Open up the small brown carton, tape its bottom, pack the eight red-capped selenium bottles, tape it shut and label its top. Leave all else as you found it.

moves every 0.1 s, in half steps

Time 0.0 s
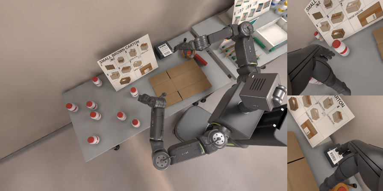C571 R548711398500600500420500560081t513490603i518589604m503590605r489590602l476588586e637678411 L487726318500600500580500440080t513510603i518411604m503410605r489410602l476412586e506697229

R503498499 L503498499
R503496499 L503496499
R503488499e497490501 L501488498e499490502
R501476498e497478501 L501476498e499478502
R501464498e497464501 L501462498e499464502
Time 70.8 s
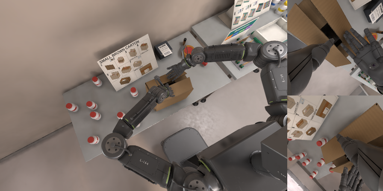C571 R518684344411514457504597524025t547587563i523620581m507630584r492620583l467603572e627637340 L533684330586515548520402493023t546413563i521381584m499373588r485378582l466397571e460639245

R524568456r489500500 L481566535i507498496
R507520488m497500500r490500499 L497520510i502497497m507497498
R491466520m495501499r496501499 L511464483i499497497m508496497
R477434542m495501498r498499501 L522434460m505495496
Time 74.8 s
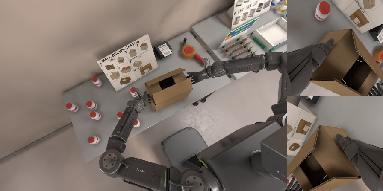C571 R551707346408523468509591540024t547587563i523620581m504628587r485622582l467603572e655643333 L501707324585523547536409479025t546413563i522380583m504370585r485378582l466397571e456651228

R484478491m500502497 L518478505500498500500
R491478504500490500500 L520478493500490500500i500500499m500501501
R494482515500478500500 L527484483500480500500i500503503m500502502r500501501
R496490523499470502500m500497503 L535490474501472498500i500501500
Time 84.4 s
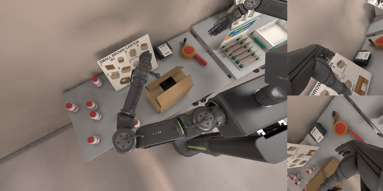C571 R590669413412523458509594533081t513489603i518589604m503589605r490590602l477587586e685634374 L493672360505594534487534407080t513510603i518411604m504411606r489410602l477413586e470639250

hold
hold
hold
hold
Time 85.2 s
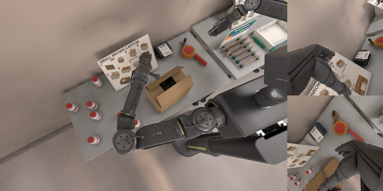C571 R590670413412523458509594534081t513489603i518589604m503589605r490590602l477587586e685635374 L493673359505594534487534407080t513510603i518411604m504411606r489410602l477413586e470641250

R501540498e497544501 L501540498e498544504
R501526498 L501526498
R501512498
L502504496
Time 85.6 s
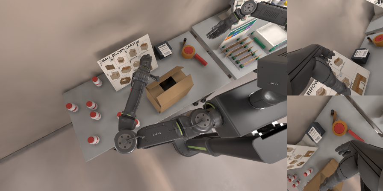C571 R590676413412523458509594534081t513489603i518589604m503589605r490590602l477587586e685641374 L493679359505594534487534407080t513510603i518411604m504411606r489410602l477413586e470646250

hold
hold
hold
hold
R499504497501498498500
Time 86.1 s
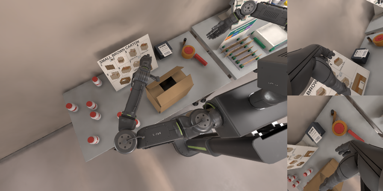C571 R590676413412523458509594534081t513489603i518589604m503589605r490590602l477587586e685641374 L493679359505594534487534407080t513510603i518411604m504411606r489410602l477413586e470647250

R494512494505496496500
R484528491512490491500e482514513
R473544487519484485500e471528520
R460560485528478481500e461540526
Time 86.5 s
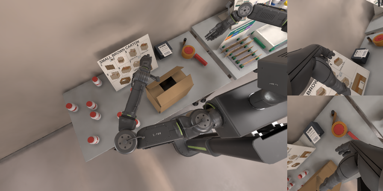C571 R588680412415529456511592538081t513489603i518589604m503589605r490590602l477587586e683642375 L493679359505594534487534407080t513510603i518411604m504411606r489410602l477413586e470647250

R450574484535472478500e451550528 Le499500502
R438586480544468478500e441564529
R426590480550466479500e433584527
R415592481556468485500e427600522
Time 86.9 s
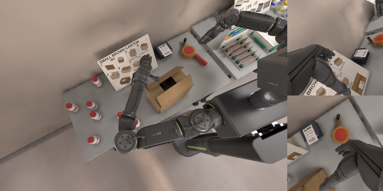C571 R578695409429550451513578561081t513489603i518589604m503589605r490590602l477587586e675651380 L493679359505594534487534407080t513510603i518411604m504411606r489410602l477413586e470647250

R407588483560472490500e424618511
R402578488563480498500e424632497
R402566492564490503500e422646480
R410554501565502510500e426656460
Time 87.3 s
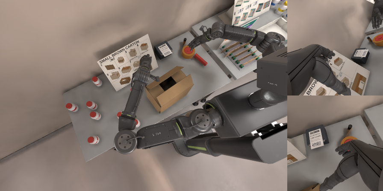C571 R564707408436567462507554584081t513489603i518589604m503589605r490590602l477587586e663669381 L493679359505594534487534407080t513510603i518411604m504411606r489410602l477413586e470647250

R428542511562516516500e432662438
R455534523558532518500e439662416
R490532535552546517500e446658398
R525534546545558513500e452648383
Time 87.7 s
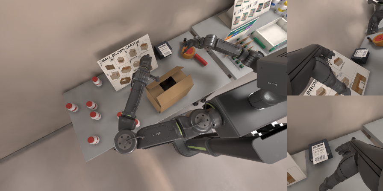C571 R556713413428569492516528595081t513489603i518589604m503589605r490590602l477587586e654693371 L493679359505594534487534407080t513510603i518411604m504411606r489410602l477413586e470647250

R564542549540568506500e459632371
R598550546532574499500e466616365
R625558539526576494500e472596364
R640564527520574488500e478578369
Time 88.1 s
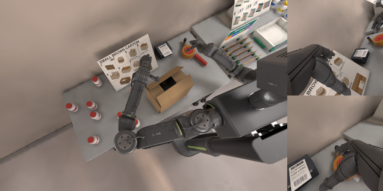C571 R569720421432567529549513586081t513489603i518589604m503589605r490590602l477587586e648712352 L493679359505594534487534407080t513510603i518411604m504411606r489410602l477413586e470647250

R645564513514568483500e482562379
R638560502511560481500e485546394
R620550493506550481500e486534413
R594538490504538484500e490522435
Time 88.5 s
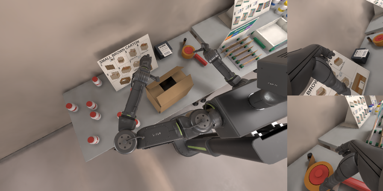C571 R588728423448570549571504570081t513489603i518589604m503589605r490590602l477587586e646720335 L493679359505594534487534407080t513510603i518411604m504411606r489410602l477413586e470647250

R562524491503526490500
hold
hold
R507502499
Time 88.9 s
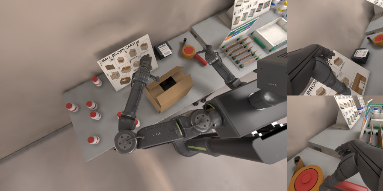C571 R596731422457572555579500562081t513489603i518589604m503589605r490590602l477587586e646722330 L493679359505594534487534407080t513510603i518411604m504411606r489410602l477413586e470647250

hold
hold
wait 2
R497532505t500501500i500496501m500499500r500498500l500499501
R492564510498500499500t500506501i500491501m500493500r500493500l500494503
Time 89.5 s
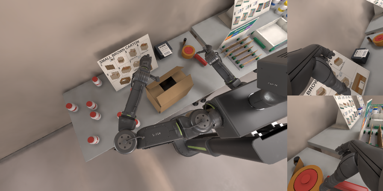C571 R596732422457572555579500562081t513490603i518588604m503589605r490590602l477587586e646722329 L493679359505594534487534407080t513510603i518411604m504411606r489410602l477413586e470647250

R488594514t500511501i500488501m500488500r500488500l500491504
R488602514t500508501i500495500m500488500r500489500e487500502
R490592510t500506500i500496500m500495500r500495500l500499500e499498511
R495576504t500504500r500497500l500499501e512494520
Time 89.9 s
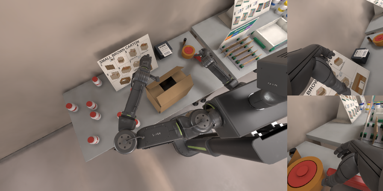C571 R593746424457572554579500561065t513500605i517578605m503577605r490578602l477578590e644722329 L493679359505594534487534407080t513510603i518411604m504411606r489410602l477413586e470647250

R500562500t500516500i500491500m500497500e521492525
R503552499500500500500t500504500i500498500m500498500e522490526
R503536499t500499500i500501500m500499500e516492520
hold
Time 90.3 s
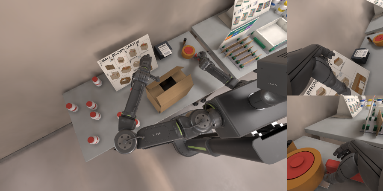C571 R593754425457572555579500561053t513508605i517573605m503575605r490576602l477578591e647721333 L493679359505594534487534407080t513510603i518411604m504411606r489410602l477413586e470647250

R503508499t500496500
hold
hold
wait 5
Rt500504500i500496500m500495500r500495500l500495501
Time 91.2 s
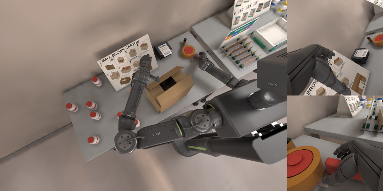C571 R593756425458572554579500562060t513503605i517576605m503576605r490576602l477578591e647720334 L493679359505594534487534407080t513510603i518411604m504411606r489410602l477413586e470647250

hold
Rt500504500i500496500m500495500r500495500l500495501
Rt500504500i500496500m500495500r500495500l500495500
Rt500504500i500496500m500495500r500495500l500495500
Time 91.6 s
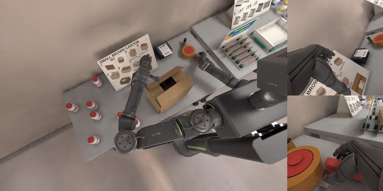C571 R593756425458572554579500562050t513508605i517571605m503570605r490570602l477571592e647720334 L493679359505594534487534407080t513510603i518411604m504411606r489410602l477413586e470647250

Rt500504500i500495500m500495500r500495500
Rt500504500i500495500m500495500r500495500l500496500
Rt500504500i500495500m500495500r500495500l500496500
Rt500504500i500495500m500495500r500495500l500496500
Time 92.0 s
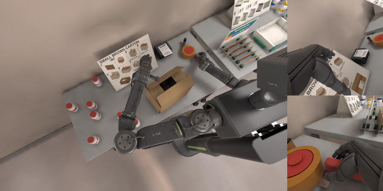C571 R593756425458572554579500562041t513512605i517566605m503564605r490565602l477566592e647720334 L493679359505594534487534407080t513510603i518411604m504411606r489410602l477413586e470647250

Rt500504500i500495500m500495500r500495500l500496500
Rt500504500i500494500m500495500r500495500l500495500
Rt500505500i500494500m500495500r500495500l500495500
Rt500505500i500494500m500495500r500495500l500495500
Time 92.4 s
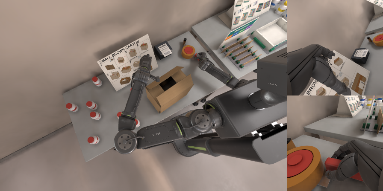C571 R593756425458572554579500562028t513517605i517558606m503557605r490558602l477560592e647720334 L493679359505594534487534407080t513510603i518411604m504411606r489410602l477413586e470647250

Rt500505500i500494500m500495500r500495500l500495500
Rt500505500i500494500m500495500r500495500l500495500
Rt500505500i500494500m500500499r500495500l500494500
R503500499t500507498i500496499m500498499r500494500l500494500
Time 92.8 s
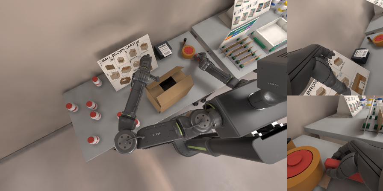C571 R593756425458572554579500562020t513521605i517553606m503553605r490553602l476553592e647720333 L493679359505594534487534407080t513510603i518411604m504411606r489410602l477413586e470647250

Rt502522493i500489496m500495498r500497499
R502500501t504535484i499482492m500490497r500495498l501497499
Rt504539480i499481491m500490496r501494497l501497499
Rt504539480i499480491m501490496
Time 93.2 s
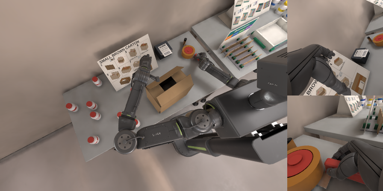C571 R593756425458572554579500562016t513522605i517551605m503551605r489551602l476551592e647720334 L493679359505594534487534407080t513510603i518411604m504411606r489410602l477413586e470647250

Rm501490496r501495498
Ri500479491
R503498499
hold
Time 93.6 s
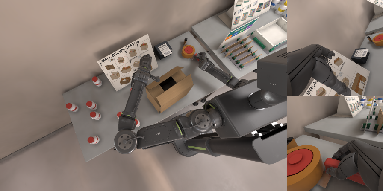C571 R593756425458572554579500562016t514523605i515551605m503551605r490551602l476550592e647720334 L493679359505594534487534407080t513510603i518411604m504411606r489410602l477413586e470647250

hold
hold
hold
R503480499
R503458499
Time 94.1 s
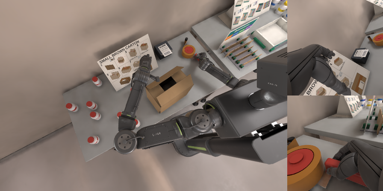C571 R593756425458573554579500562016t513523604i514551605m503551605r490551602l476549592e647720334 L493679359505594534487534407080t513510603i518411604m504411606r489410602l477413586e470647250

R503422499
R501398498
R501390498i502478490r500497499l500499500e488500500
R501394498e483500502
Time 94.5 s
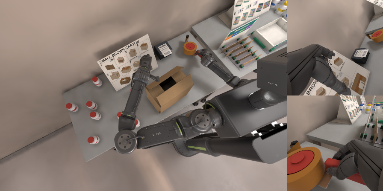C571 R593742425458573554579500562016t514523604i517552606m503551605r490550602l477549592e648720334 L493679359505594534487534407080t513510603i518411604m504411606r489410602l477413586e470647250

R501404498
R503406499t503538480i498479490
R503394499504498500500e474498511
R503378499507496499500e445504493
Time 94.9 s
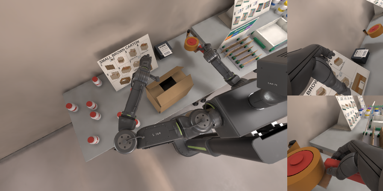C571 R593729425458573554579500562016t513523605i518551605m503551605r490551602l477549592e645720335 L493679359505594534487534407080t513510603i518411604m504411606r489410602l477413586e470647250

R508364498514490496500e432504483
R511358497517486493500e435502485
R515360497525480488500e470498502
R520366497530476487500
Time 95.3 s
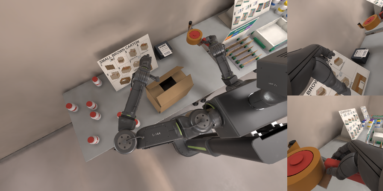C571 R594706425457570556573490568016t513523605i518551605m503551605r490551602l477549592e636720334 L492679359505594534487534407080t513510603i518411604m504411606r489410602l477413586e470647250

R523380496534472484500
R524394497536470483500
R524408497536468483500
R525418496536468483500
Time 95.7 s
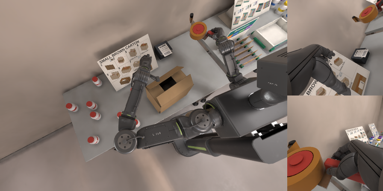C571 R597692425455565561562474574016t513523605i518551605m503551605r490551602l477549592e642719338 L493679359505594534487534407080t513510603i518411604m504411606r489410602l477413586e470647250

R525426496536468483500e583486520
R525432496536468483500e589482517
R525438496536468483500e594478515
R527444496536468483500e596474512
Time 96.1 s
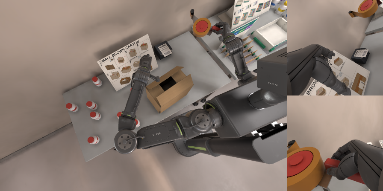C571 R601680425450558564543452577016t513523605i518551605m503551605r490551602l477549592e655717341 L493679359505594534487534407080t513510603i518411604m504411606r489410602l477413586e470647250

R530448496536468483500e598470508
R530452496536468483500e598466504
R530454496535468482500e599460502
R530458496534470484500e598454499
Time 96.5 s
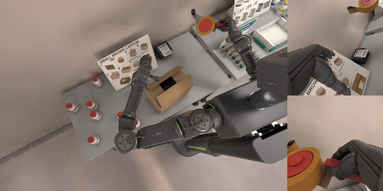C571 R604673425445552565524435572016t513522605i518551605m503551605r490551602l477549592e670712341 L493679359505594534487534407080t513510603i518411604m504411606r489410602l477413586e470647250

R531458497534470484500
R531462497534468484500
R531464497536468483500
R534466496536468483500
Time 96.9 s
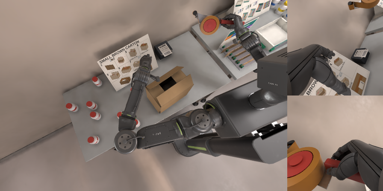C571 R609668424439546564505421561016t513522605i518551605m503551605r490551602l477549592e685703341 L493679359505594534487534407080t513510603i518411604m504411606r489410602l477413586e470647250

R534468496536468483500
R534470496534468484500
R534470496534468484500
R536472497535468482500
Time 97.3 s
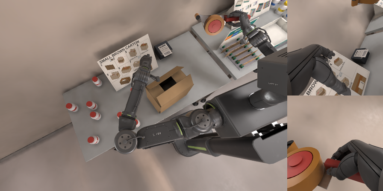C571 R614663424432541561488412546016t513522605i518550605m503551605r490551602l477550592e698691339 L493679359505594534487534407080t513510603i518411604m504411606r489410602l477413586e470647250

R539474496535468482500i498481491m501490495l499498500
R539476496535468482500
R541478495534468484500
R541480495535468482500t505541480i492486494m499492497r500497499l500495499
